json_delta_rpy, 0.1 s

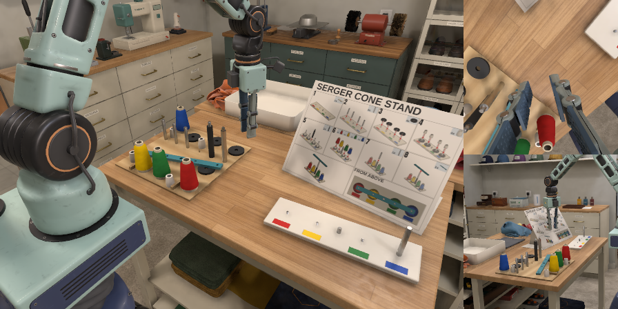R 510 -59 190, 0 -1 -100, -53 -84 1, 30. Base. Camera -137 -479 597, 67 50 -54, 58 -81 -3

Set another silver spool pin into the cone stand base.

{"arm": {"position": {"x": 3.5, "y": 26.6, "z": -1.1}, "rotation": {"roll": 0.2, "pitch": -0.1, "yaw": -0.2}}}
